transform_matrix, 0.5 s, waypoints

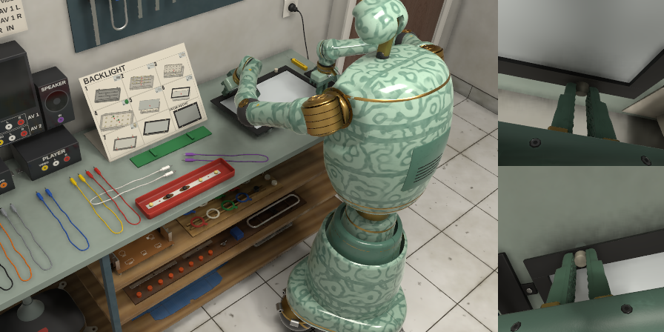R 486 -212 54, 1 0 -100, -4 100 0, 14. L 716 81 56, 57 3 -82, -4 100 1, 14. Base. Camera -691 1236 1314, 54 -50 -67, -64 -77 6
right matrix: -0.999 -0.042 0.008 0.486 -0.042 0.999 -0.004 -0.212 -0.007 -0.004 -1.000 0.054; gripper: 0.014
left matrix: -0.818 -0.040 0.574 0.716 -0.028 0.999 0.029 0.081 -0.574 0.007 -0.818 0.056; gripper: 0.014
base: 0.000 0.000 0.000

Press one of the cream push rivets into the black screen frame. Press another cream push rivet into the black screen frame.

right matrix: -0.999 -0.042 0.006 0.485 -0.042 0.999 -0.004 -0.212 -0.006 -0.004 -1.000 0.053; gripper: 0.033
left matrix: -0.815 -0.039 0.578 0.716 -0.027 0.999 0.029 0.082 -0.578 0.008 -0.816 0.054; gripper: 0.033
